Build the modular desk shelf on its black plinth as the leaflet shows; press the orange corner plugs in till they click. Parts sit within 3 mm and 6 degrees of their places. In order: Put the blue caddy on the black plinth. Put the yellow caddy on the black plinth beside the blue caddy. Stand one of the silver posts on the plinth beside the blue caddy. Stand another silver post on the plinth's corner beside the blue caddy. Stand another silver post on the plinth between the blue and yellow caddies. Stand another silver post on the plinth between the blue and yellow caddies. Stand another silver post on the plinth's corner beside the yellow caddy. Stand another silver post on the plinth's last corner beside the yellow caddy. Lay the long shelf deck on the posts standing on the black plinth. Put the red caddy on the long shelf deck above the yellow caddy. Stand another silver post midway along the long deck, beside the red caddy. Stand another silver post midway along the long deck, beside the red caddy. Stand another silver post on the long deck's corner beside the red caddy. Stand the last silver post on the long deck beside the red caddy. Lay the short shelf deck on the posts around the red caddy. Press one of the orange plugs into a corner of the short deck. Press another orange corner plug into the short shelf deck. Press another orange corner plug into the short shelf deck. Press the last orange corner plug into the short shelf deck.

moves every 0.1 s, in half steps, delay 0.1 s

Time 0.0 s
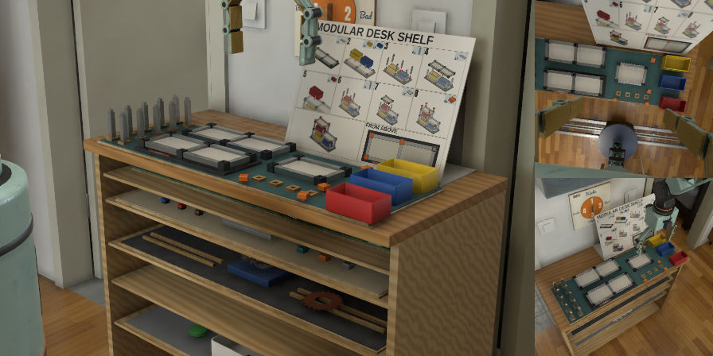C519 R500576653500600500573500431176e444410588

hold
R509506496
R524516488
R546532480
R566544471500500500460
R577552465500500500460
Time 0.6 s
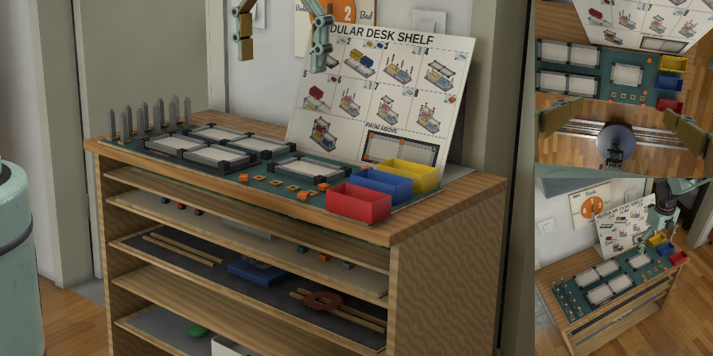C519 R507580650500600500573500431173e448412589

R580554464500500498460
R579556465500500498468
R579558465
R581558466
R579556465
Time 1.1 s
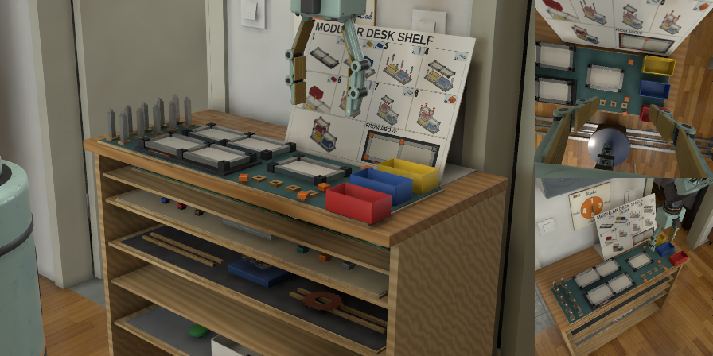C519 R528595641498600500573501432122e466423590

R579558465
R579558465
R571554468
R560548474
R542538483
